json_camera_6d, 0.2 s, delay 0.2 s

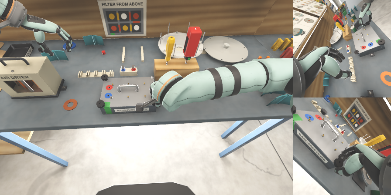R 32 12 522, -1 58 81, -13 -80 58, 29, tips 9 19 104, 21 61 105, 5 59 104. L -287 -155 475, -1 59 81, -87 39 -30, 40, tips 13 -13 105, 20 -66 105, 5 -66 105. Base. Head -3 46. Camera 1348, 1 -59 -81
{"right": {"position": [0.032, 0.012, 0.522], "rotation": [-0.991, 0.106, -0.084, -0.135, -0.805, 0.578], "gripper": 0.029, "thumb": [0.009, 0.019, 0.104], "index": [0.021, 0.061, 0.105], "middle": [0.005, 0.059, 0.104]}, "left": {"position": [-0.287, -0.155, 0.475], "rotation": [0.489, 0.705, -0.513, -0.872, 0.388, -0.297], "gripper": 0.040, "thumb": [0.013, -0.013, 0.105], "index": [0.020, -0.066, 0.105], "middle": [0.005, -0.066, 0.105]}, "base": [0.000, 0.000, 0.000], "head": [-0.048, 0.801]}

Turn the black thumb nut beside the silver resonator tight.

{"right": {"position": [0.032, 0.013, 0.522], "rotation": [-0.990, 0.110, -0.085, -0.139, -0.803, 0.579], "gripper": 0.040, "thumb": [0.013, 0.014, 0.104], "index": [0.020, 0.065, 0.105], "middle": [0.005, 0.065, 0.106]}, "left": {"position": [-0.286, -0.156, 0.475], "rotation": [0.489, 0.706, -0.513, -0.872, 0.388, -0.298], "gripper": 0.041, "thumb": [0.013, -0.013, 0.105], "index": [0.020, -0.066, 0.105], "middle": [0.005, -0.067, 0.105]}, "base": [0.000, 0.000, 0.000], "head": [-0.047, 0.801]}
